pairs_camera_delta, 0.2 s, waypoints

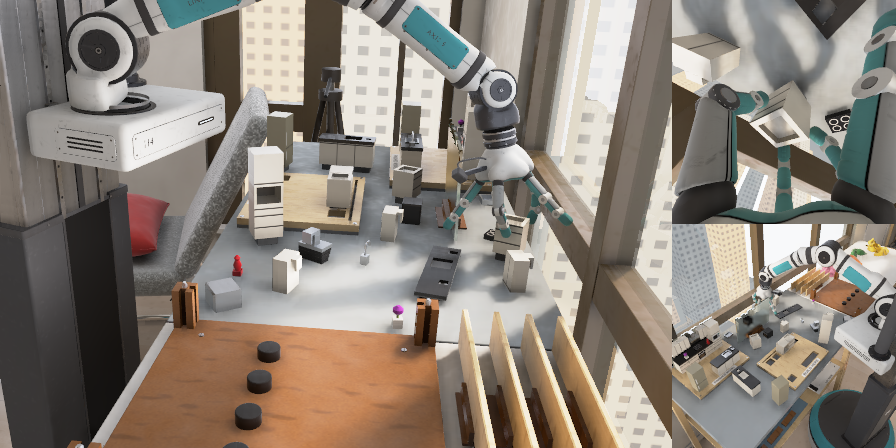R 331 -2 1268, 20 95 24, 49 -31 82, 68, tips 0 -42 146, 113 -36 129, 24 34 147, -25 34 147, -109 -35 133. Base. Camera 518, 4 -93 -37

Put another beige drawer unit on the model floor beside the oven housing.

position x=-1 y=+2 z=+1 grip=-6 thumb thumb_x=+0 thumb_y=+3 thumb_z=-1 index index_x=-1 index_y=+0 index_z=+0 middle middle_x=-1 middle_y=-2 middle_z=-1 ring ring_x=+2 ring_y=-2 ring_z=-1 little little_x=-4 little_y=-1 little_z=-4 | base forward=+0 left=+0 turn_left=+0.0
